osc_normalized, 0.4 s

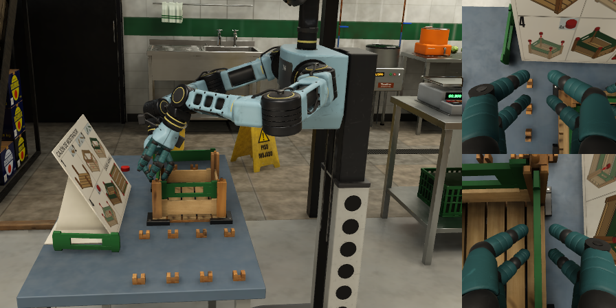R 523 77 108, -1 49 -87, 100 -1 -1, 24, tips 19 -20 131, 19 20 131, -19 20 131, -19 -20 131. L 543 250 200, 50 1 -86, 1 -100 0, 21, tips 19 18 131, 19 -19 131, -19 -19 131, -19 18 131. Base. Camera 460 1591 665, -10 -95 -30, -99 10 2

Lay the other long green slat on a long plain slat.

[-0.002, -0.011, 0.127, 0.000, 0.000, 0.000, 0.56, 0.000, 0.000, 0.000, 0.000, 0.000, 0.000, 0.000, 0.000, 0.000, 0.000, 0.000, 0.000, 0.000, 0.000, 0.000, 0.000, 0.000, 0.000, 0.63, 0.000, 0.000, 0.000, 0.000, 0.000, 0.000, 0.000, 0.000, 0.000, 0.000, 0.000, 0.000, 0.000, 0.000, 0.000]
